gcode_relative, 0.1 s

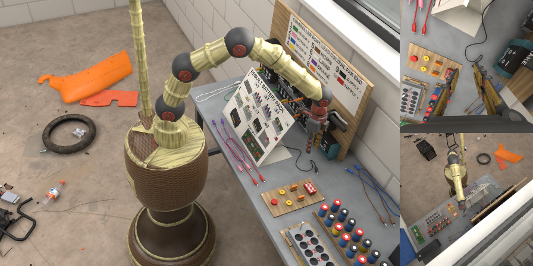R 591 -288 178, 3 -6 -100, 89 46 0, 40. Base. Camera -317 -1193 1483, 26 64 -72, 93 -37 1

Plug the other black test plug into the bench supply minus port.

G91 G1 X9.2 Y-2.7 Z-10.5 A-0.8 B-0.4 C-6.8 S40.1
